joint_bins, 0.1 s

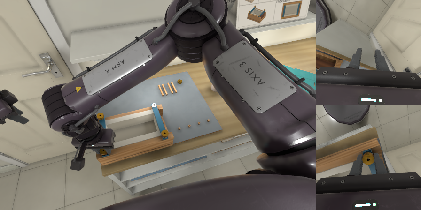R joints 105 -10 -112 93 -64 12 -152, 362 113 123, 0 0 -100, 25 97 0, 27. L joints 110 63 -111 95 -77 3 63, 527 361 200, 17 0 -99, 85 51 14, 32. Torso joints 815. Base. Head -16 54. Camera 127 -17 656, 56 -16 -81, -28 -96 0

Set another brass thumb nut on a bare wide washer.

128 128 128 128 128 128 128 88 128 128 128 128 128 128 128 73 128 128 128 128 128 128
